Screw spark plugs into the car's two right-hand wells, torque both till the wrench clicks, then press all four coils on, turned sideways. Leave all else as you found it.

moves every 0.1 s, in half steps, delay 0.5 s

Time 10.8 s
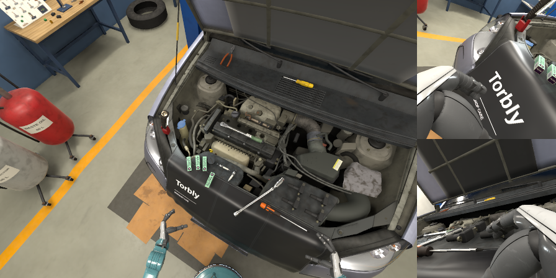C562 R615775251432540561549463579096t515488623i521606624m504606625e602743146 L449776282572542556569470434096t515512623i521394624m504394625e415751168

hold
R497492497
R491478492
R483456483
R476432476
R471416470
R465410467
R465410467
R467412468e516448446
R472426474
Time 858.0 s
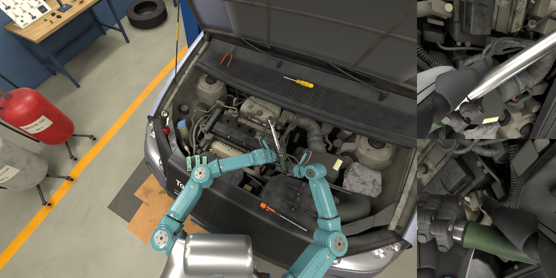C562 R573747345413523543526597499000t565595579i522550580m504545573e615732255 L596737362595495529497400492000t565404579i522465563m504463555e483723323

R433492521496538501500 L443514505498534504500e465524509
R435490525496538501500 L443512508498534504500e471520507
R434492528496540501500 L441512509497534503500e478516506
R434492531496540501500 L441512512497534503500e481512503
R434490531497542503500 L440512513497534503500e490506501
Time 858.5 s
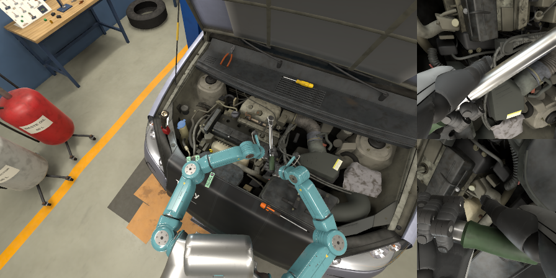C562 R559746349424520561521598494000t565595579i522550579m504545573e614732257 L586737360600499506500400493000t565404579i522465563m504463556e472725328

R438492533496540501500 L442512513497532503500e496504498
R453492522496530501500 L457512511e496506501
R471494509496522498500 L471514507497512500500e494510500
Le494510500
hold
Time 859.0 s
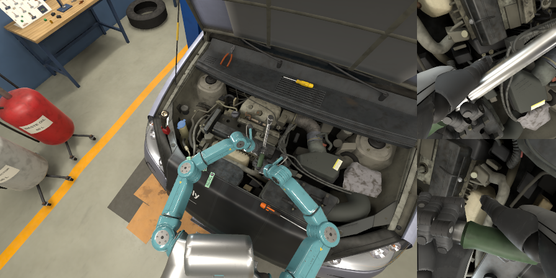C562 R546745355438518576515598489000t565595579i522550579m504545573e607730264 L575737359598504480502400494000t565404579i522465564m504463557e468726330

hold
hold
hold
R495498494496506493500 L495512504499488493500
R512500484498496489500 L513512502502472490500
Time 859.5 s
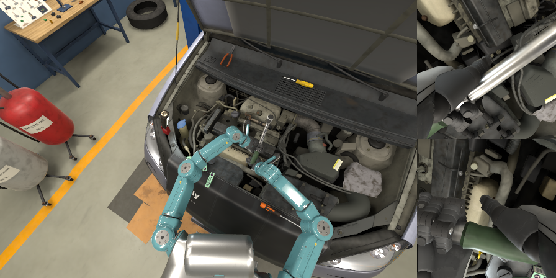C562 R541744359446517583511599488000t565595579i522549580m504545573e603728268 L570737360595506468504400494000t565404579i522465564m504463558e468726330

R524500476499490487500 L526512499504466486500
R533498474499488487500 L536510498504466486500
R546498473501484489500 L543510497502466487500
R559498470499480490500 L548512498501468489500
R567500470498476491500 L552512499501468492500
R571500475498474491500 L551512503501468492500
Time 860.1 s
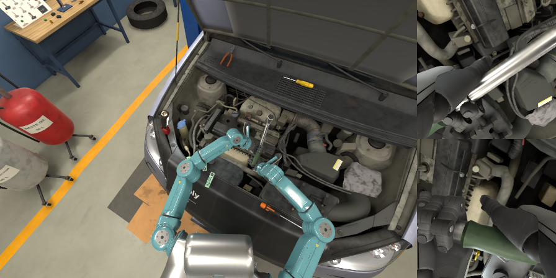C562 R543745358442517579515598489000t565595579i522550579m504545573e605729266 L573737360597504478502400493000t565404579i522465564m505463557e466727330

R572500479499472490500 L549512508502468490500
R573498484501472492500 L550512512502468490500
R575498488499470493500 L550510515501466492500
R574496494498470491500 L550510517502466493500
R574496499499472490500 L548508522503466492500
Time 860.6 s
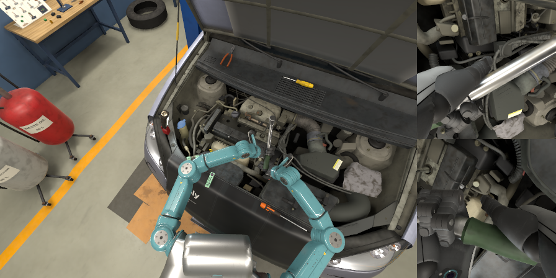C562 R556746350427520565523597495000t565596579i522550579m505545573e613731257 L585737360600497508498401490000t565404580i522465563m505464554e470725329

R568494502501474492500 L543508521503468492500
R543496500499484493500 L526510514502480493500
R513494499499498496500 L505510506502494496500
R473494500496516498500 L475512495497514500500
R448496498493528501500 L454514487494534505500e421504559
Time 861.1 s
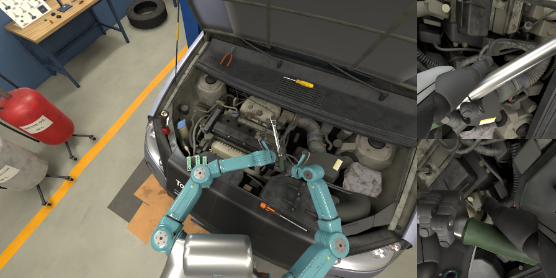C562 R574747346412524541527596503000t565596579i522550579m505545573e616731255 L598737364593492536496401489000t565404580i522465563m505464554e486722321

R439496500490534504500 L447516485492542507500e417502554
R443496502490536504500 L453514486491544505500e436512540
R443496505491536502500 L451514490494540505500e443522532
R433496508494538502500t498501500m501501492 L444512493495538504500e444526527
R425494512496540501500t494503500 L439512497498536504500e449524524
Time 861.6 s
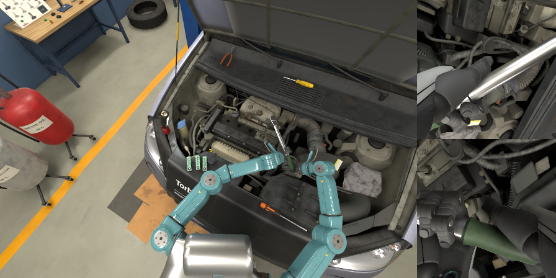C562 R581747345409524533528596505000t565596579i522550579m505545573e614729257 L603736366589491545496401489000t565404580i522465563m505464554e494722316

R424494516494542500500t493503499 L436512500498536504500e451526519
R424494519494542500500 L435512501497536503500e455526518
R422494520496542501500t496502499 L432512504495538504500e461524513
R423494525496544501500t497501499 L432512507497538505500e470518508
R423492527494544500500t497501499 L431512510495536504500e477514507
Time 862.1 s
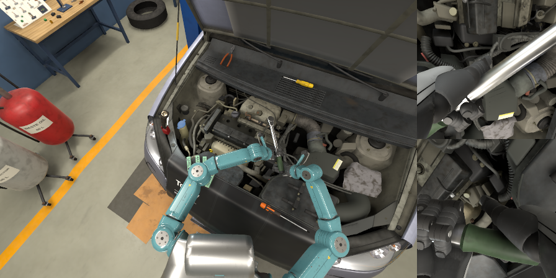C562 R569746346416521550521598494000t565596579i522549579m504544573e616731255 L593737360599500515500400496000t564403579i522465564m504463558e480722325

R423494530494544500500 L430512511495536504500e483510505
R424494532494544502500 L430512514495538504500e490506501
R425492533494546502500 L429512517497538505500e502500496
R427492535493544501500 L431510518495534504500e510494494
R443492523494534500500 L444510512496524501500e507496496
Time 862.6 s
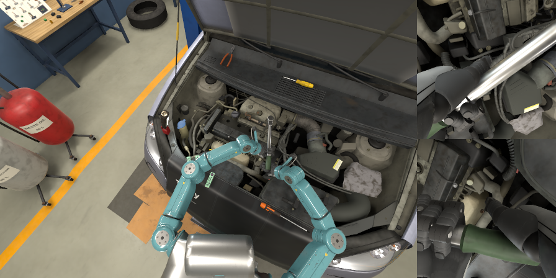C562 R555746351429519568515598489000t557599578i522549579m504544573e613731259 L582737358599504490504400497000t564403579i522465564m504463559e472725329

R461496510495526497500 Le500502500
R470498505
hold
hold
hold
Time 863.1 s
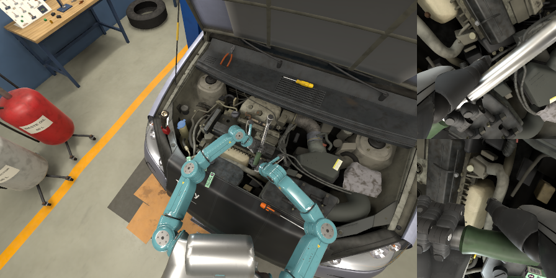C562 R543744358445517582507599485000t554600577i522549579m504543573e604728267 L571737359593508465508400497000t564403578i522465564m504463560e473723328

R486500493496508493500 L488514505500490497500
R503502482498498489500 L507514502503474492500
R511502477500492484500 L514514501505466488500
R514500477501490483500 L517512501505464485500
R524498476504488483500 L527512500507462483500
R537500476504486483500t502499501i500498494 L537512500507462483500
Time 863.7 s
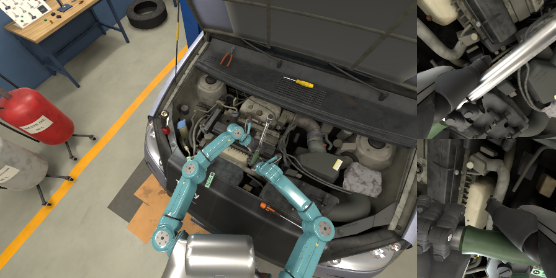C562 R542744359447516583506599485000t554600577i522549579m504543573e603727268 L570737359592508462508400497000t564403578i522465565m504463560e473722328

R553500472504482486500t505498502 L547512499505464485500
R567500473501476489500t507497502 L555514499504466489500
R577500475499472490500t508497502i500498494 L558514502502466490500
R579500478499470490500 L556514507502466490500
R579500484501470489500 L553514512502466490500
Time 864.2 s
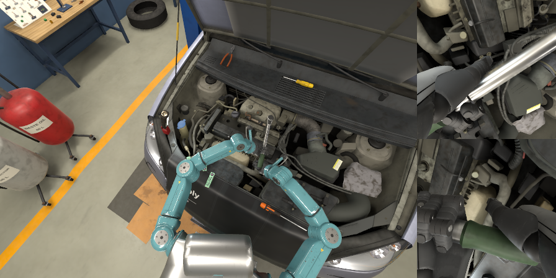C562 R549746353433518572517598492000t555600577i522550578m505544573e610729261 L578738360600502492501400492000t565404579i522466564m505464556e466726330

R580500491501470489500 L554512516505464490500
R581500495501468489500 L552512521505464490500
R575496498499470490500t497501500 L548510522504466489500
R548494500499482493500 L529510515502476493500
R513494499500498494500 L504512507502492496500
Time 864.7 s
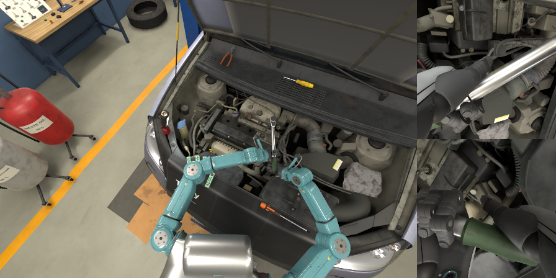C562 R565747346418521553525597500000t566596580i522551578m505544572e617732253 L592738361597494523497401488000t565404580i522465563m505464554e477722326

R473494500496516498500 L475514498497514500500
R448496498491528502500 L453516488494532505500
R441498499490532504500 L447516485491540508500
R448498501488534505500 L454516487491544508500
R450498504488536505500e506492495 L453514488491544508500
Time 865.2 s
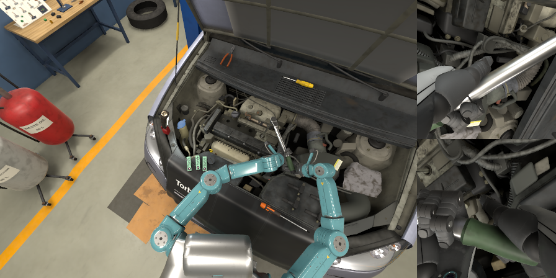C562 R583748344408524530528596509000t565596579i522551578m505544572e615730256 L605737365587490548496401486000t565404580i522465563m505464554e496721314

R443496508488538505500m501502492e503490497 L445512492489544509500
R434496510490540504500t496502499e500490503 L439510495491542508500
R427496514491542502500e495488510 L434510497494540505500
R418496516493544501500t495502499e489486518 L429510501495538504500
R416494520494544500500t495502499e484482522 L426510504495538504500
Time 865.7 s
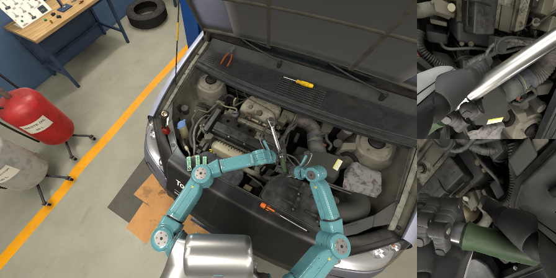C562 R574748344412521543523597499000t564596580i522550578m504543573e617732253 L597739360596498526500400494000t564404579i522465563m504463556e484722323

R416496523494544500500t495502499e478478530 L426510506497538505500
R418496524493544498500 L424510508497538505500
R417496527495542497500t497501500m502503491 L423510512494538505500
R416494531495542497500 L421510513494538505500
R417494533495542497500 L421510516497538505500
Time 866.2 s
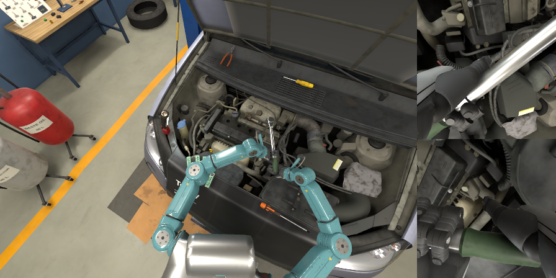C562 R563748346422518560515598490000t560598579i522549578m503542573e617731254 L588739357600505498505400498000t563403578i522465565m504462560e477724327

R420494533495542497500 L422512518495536504500
R436496524i500499494 L438512514494526502500
L453512510
R463500506493520492500
hold
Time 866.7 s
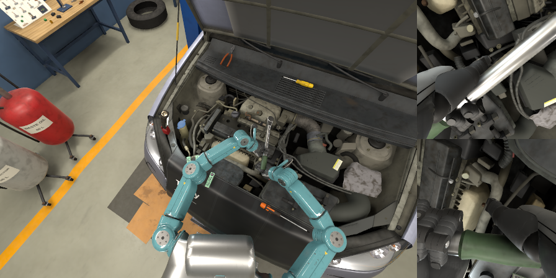C562 R550746352437515576506599485000t555600578i522549577m503541573e612729260 L577738356596509473509400498000t563402578i522465565m504462561e474724328

hold
Rm502504490
R466498503494514490500 L466514506497506500500
R483500493498502486500 L484514506500488497500
R503502482503490482500 L507516505505468493500
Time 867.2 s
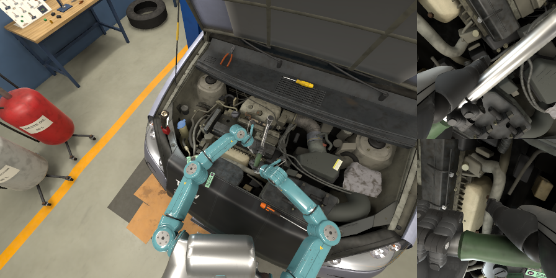C562 R545746356446514583502599484000t554600578i522549577m503541573e607727264 L572738357591511461511401497000t563402578i522465565m504463562e475722327

R514502477504484478500 L518516505508458485500
R521500479505482475500i500498494 L524512506510456481500
R534498478506480476500 L533512508510454478500
R548498476504480478500t501500500i500498494m500503491 L545512506510454478500
R555498478503480482500t504498501 L548514503508460482500
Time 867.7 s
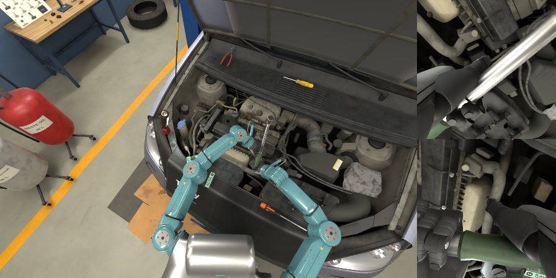C562 R546746355443514581504599486000t554600578i522549577m504540573e609728263 L573738357593510466510401497000t563402578i522465565m504463562e474723328

R561496481501480486500t507497501 L548514503504468486500
R566498485501478489500t509496502i500498494 L548516506502472490500
R567496489501476489500 L547516512502472490500
R567496492499474487500 L544514514502470490500
R567496495498474489500 L544514517503468492500
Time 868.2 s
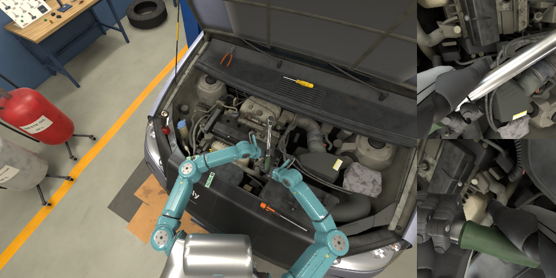C562 R556748349424517563520598498000t555600578i522550576m505542572e616730255 L584738359600499507499401489000t564404579i522466563m505464554e470725329

R568496499499474490500 L544514520503468492500
R564494503501476489500 L541512520505470490500
R540494503499486490500 L524512516503480492500
R510492502499498493500 L504514507502494496500
R475494498495514497500 L476516497497514500500
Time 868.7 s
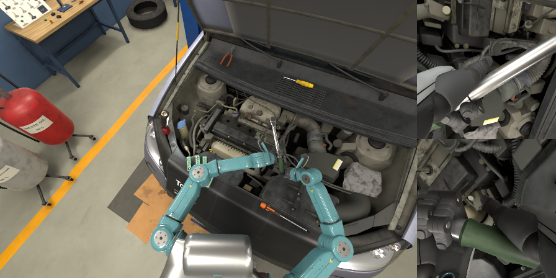C562 R572749344413521544526596505000t565596580i522551575m505542571e618731251 L597738361594492533496401486000t565404579i522466563m505464553e484723323

R449496497493526501500 L455518489494530505500e424508559
R445496498490530504500 L450518485492538507500e421500556
R450496501488532505500 L457516487491540508500e437502537
R454498503487534503500 L455516489489540509500e448512529
R447498504487536503500 L450514491489542509500e454520524
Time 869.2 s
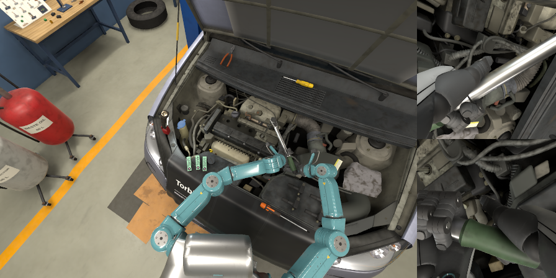C562 R584749344407523529527596510000t565596580i522551575m505542571e615729256 L605737365586490549496401485000t565404579i522466563m505464553e497723313

R443500508487538503500 L444514493489544509500e459522520
R438498509486540502500m502503491 L439512495489544509500e464522516
R431498512489540499500t498501499e495480507 L434510497492542507500e464522516
R421496513492540499500i501499495e492476512 L428510499495538504500e460520519
R415496516493540498500t497502499i501500495 L423510503495538504500e462518514
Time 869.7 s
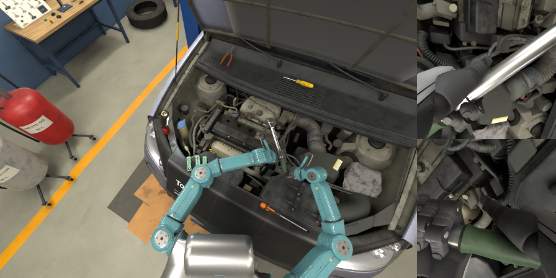C562 R574749344412519544520598499000t565596580i522549576m503541571e618731252 L597739359597500523501400495000t564403579i522465563m504463557e484721323

R414496520493540495500t495502499i500500495 L420512506494538505500e470514511
R413496523492538494500i500500495 L420512509495538507500e474510507
R413496525493538495500t496502499i500500495 L420512512497538505500e478508506
R415498527495538494500t496501499i500501496 L418512513494538505500e487506503
R414496530493538492500i500501496 L418512516494536505500e496500501
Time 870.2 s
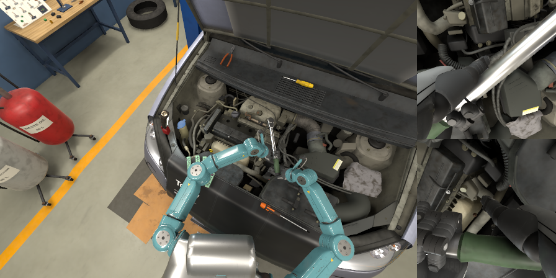C562 R565748346422515560511599489000t563597579i522550570m502540572e618730252 L590739356600507496507400499000t562402578i522465565m504462562e478723326

R414496533492538494500i500501496 L418512519495536507500e503494495
R417496533492536494500t499500500i501501496 L418512519495536507500e512490492
R432498522492528491500i501501496 L431514515495528504500e509494492
Ri500501495 Le500498497
R486494502499500498500m501502493 L484494500500500500500
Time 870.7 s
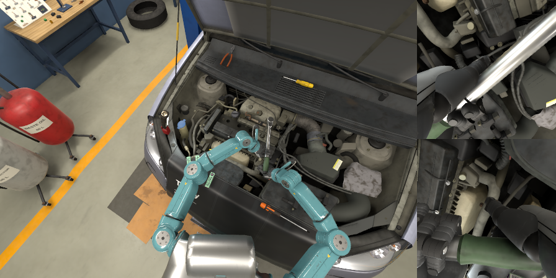C562 R553747350436513576503599485000t557599578i523550563m502540572e614728257 L579739355596511473511401499000t562402578i522465566m504462563e475723327

Rt502500501i500501496m500501494
Rt504499502i501502496
Rt506498502m500501494
Rt505498501m500501494
R466504506i500502496
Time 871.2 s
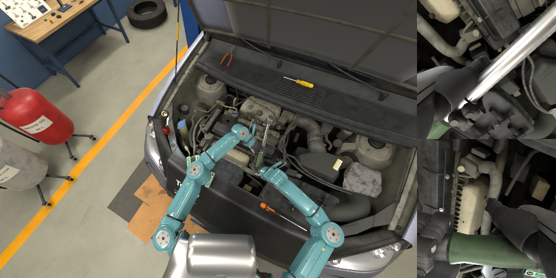C562 R546747354448513584499599484000t555599578i523549560m505543565e609726262 L573738357590513460513401497000t562401577i522465566m505463564e479721326

R461512507497502487500i500500501m501500501 L460508500503502500500
R459524504497498476500i499501520m501504522 L453516498506490495500
R464526502499492469500i499516538m500517538 L456520496508480491500
R482518497502484472500i500523537m499526537 L476514497509470486500
R502508493502476475500 L494510500508462485500
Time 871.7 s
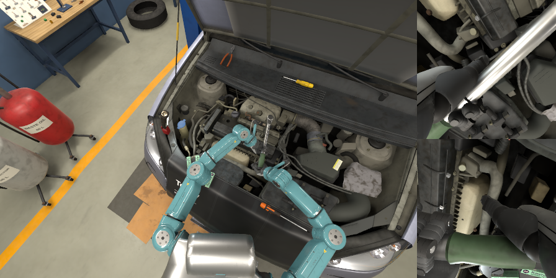C562 R548746354443511582498599485000t565596579i523548558m505546563e611727260 L575737357592512464512401498000t562401577i522465566m505463564e479720325

R476492505497508505500m500513507 L477492501495510504500 B500500500
L463490503492524509500
Ri500501501 L466492503
R467506505493502492500t499500501
R467504505
